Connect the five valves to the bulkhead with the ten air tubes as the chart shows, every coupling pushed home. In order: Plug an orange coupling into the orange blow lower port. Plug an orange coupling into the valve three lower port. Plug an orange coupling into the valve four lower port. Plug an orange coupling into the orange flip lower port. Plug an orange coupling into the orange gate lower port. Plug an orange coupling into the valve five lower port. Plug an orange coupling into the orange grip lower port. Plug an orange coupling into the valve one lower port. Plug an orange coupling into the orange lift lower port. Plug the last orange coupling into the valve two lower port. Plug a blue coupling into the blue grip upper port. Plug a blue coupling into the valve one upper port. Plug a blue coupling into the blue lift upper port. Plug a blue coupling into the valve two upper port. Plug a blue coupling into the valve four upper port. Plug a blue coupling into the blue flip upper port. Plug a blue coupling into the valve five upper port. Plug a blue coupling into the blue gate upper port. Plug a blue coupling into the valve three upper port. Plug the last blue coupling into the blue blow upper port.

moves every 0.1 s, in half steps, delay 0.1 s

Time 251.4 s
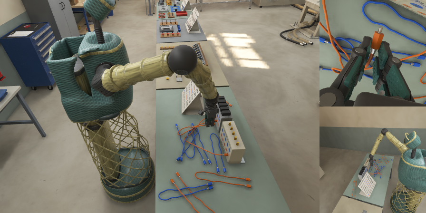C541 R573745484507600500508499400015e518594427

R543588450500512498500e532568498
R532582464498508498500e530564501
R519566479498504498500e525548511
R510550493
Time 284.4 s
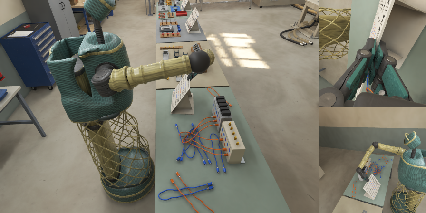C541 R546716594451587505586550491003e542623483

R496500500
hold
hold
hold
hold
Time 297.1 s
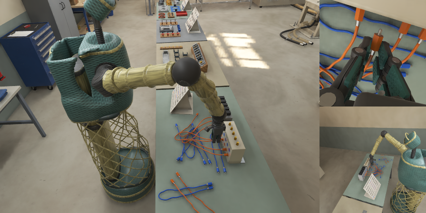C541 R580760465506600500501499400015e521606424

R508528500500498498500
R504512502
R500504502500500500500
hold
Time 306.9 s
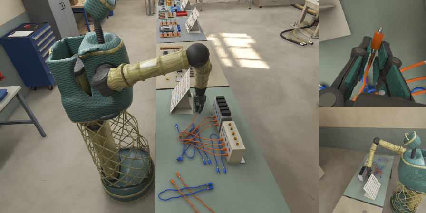C541 R565756547505600505578499438015e536605471

R544428504500544500500e482460493
R536458508500552502500
R529494511500560500500
R523526517500564500500
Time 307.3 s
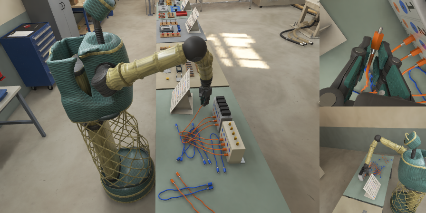C541 R574743548506600504552500415015e533598474

R517552523500562500500e512520571
R515564525500554500500e516534571
R513568517498540498500e517542561
R511564511500528498500e514540547
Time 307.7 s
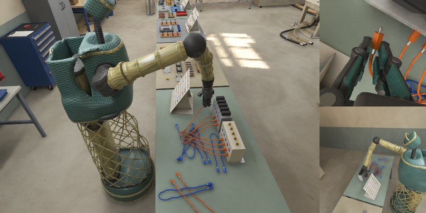C541 R578754553506600500512500401015e537605488

R508552504500514498500e510534531
R506538502500504500500e509528516
R506524500e506520508
R502514500e504512504
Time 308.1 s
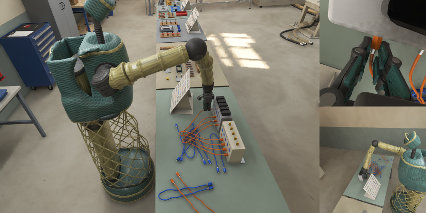C541 R580765554506600500502499400015e539612492

R500504500500500498500e500502502
hold
hold
hold
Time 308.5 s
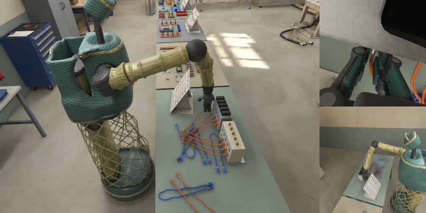C541 R580766554507600500502500400015e539612493

hold
hold
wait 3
R502498502
hold
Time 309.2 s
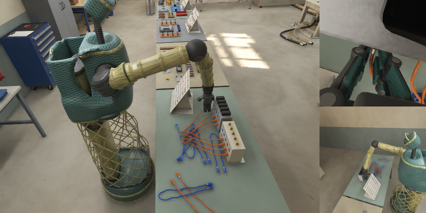C541 R580766554507600500502500400015e539612493

R504498502
R508500502
R512500501
R512500501
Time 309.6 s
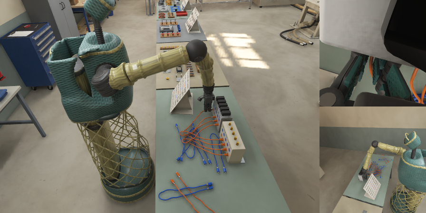C541 R582766554507600500502499400015e539613492

R512498501
R514498501500500500500
R516500501
R518500501
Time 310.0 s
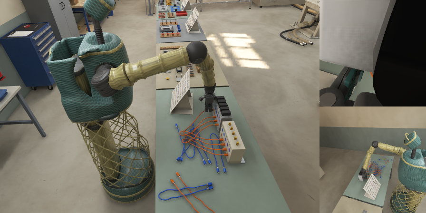C541 R583766554506600499502499400015e540614491

hold
R510500500
R500500500500500500500
hold
hold
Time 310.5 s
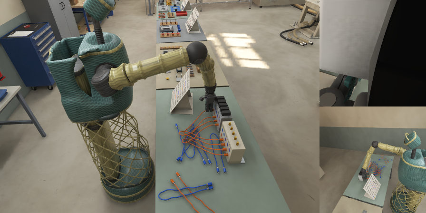C541 R584766554506600499502499400015e540614491

hold
hold
hold
R504500500500502498500
R506500500
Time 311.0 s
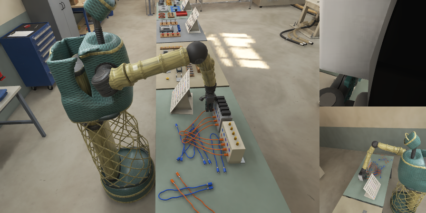C541 R584766554506600499502499400015e540614492

hold
hold
R502500500
R498500500
hold
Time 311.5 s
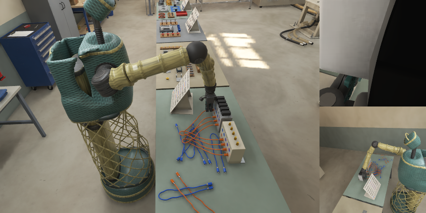C541 R584766554507600499501499400015e539614492

hold
R498498500500500500514
hold
hold
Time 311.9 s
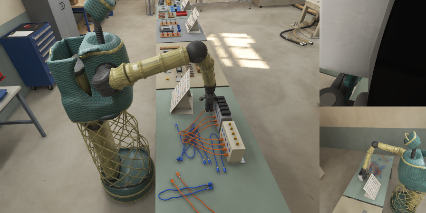C541 R584766554507600500501499400024e539613492

hold
R498496500
R496490500
R492474498500496500500
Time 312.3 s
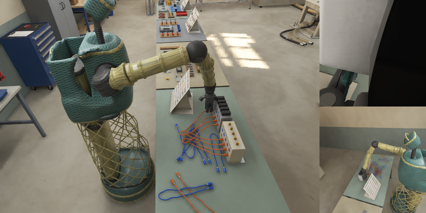C541 R583765554507600499501499400029e539612492

R486456491500492500500
R481436479500486500500e484450457
R476422465500474500500
R475416449500462500500
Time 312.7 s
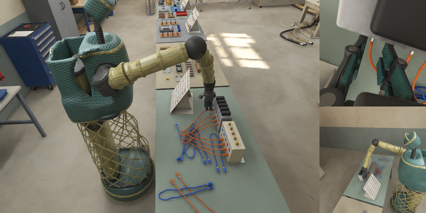C541 R580755551507600500510499400029e535602484

R471416432500452502500e469446388
R466430418500448502500e466460374
R461448406500448502500e462470372
R455468398500448502500e462484376
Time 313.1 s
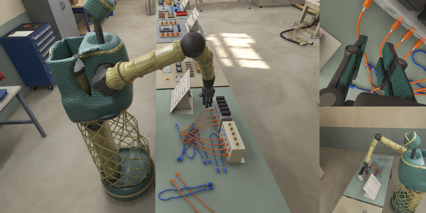C541 R573738535507600503544499410029e528591459

R451484393500450502500e460492378
R447492389500450502500e454498378
R447494389500452500500e448502379
R447496389500452500500e442508381
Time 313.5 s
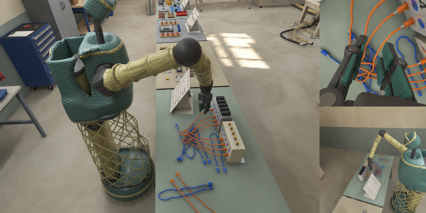C541 R563734512505600505574500433029e518590433

R447496389498450502500e436512381
R447496389498452502500e428516382
R447496389500452500500e420518386
R445496389500452500500e411520389
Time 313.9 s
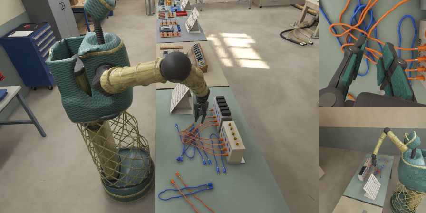C541 R552733487503600507593499464029e501593406

R446496387498452502500e405526393
R447496389498452502500e397534395
R449496389498452500500
R453494396498458500500
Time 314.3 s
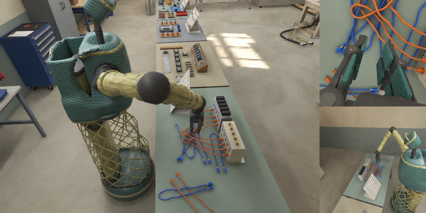C541 R541732463501600508600499499029e478600383

R459492408498466502500e401536431
R464490418498472502500e407534441
R470490424498476502500e418520458
R472488428498480502500e441478487
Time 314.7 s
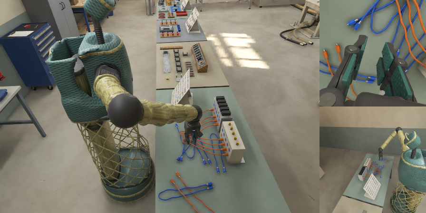C541 R532730443499600508597499524029e457608369

R472486428498484502500e459432514
R470482418496482500500e470396537
R465478402496480500500e473380553
R463476398498480500500e477388557
